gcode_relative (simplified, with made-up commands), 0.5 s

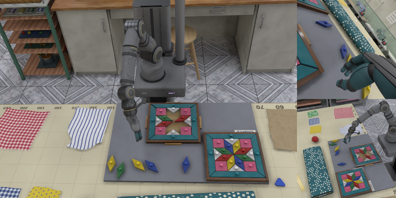R 541 -42 77, 0 0 -100, 96 29 0, 19, tips 13 24 105, 20 55 106, 6 55 105. Base. Camera 1477 152 1270, -70 -9 -71, -6 100 -7

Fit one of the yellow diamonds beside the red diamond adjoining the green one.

G91 G1 X78.8 Y-80.3 Z-6.2 A0.4 B0.1 C-11.8 S18.8
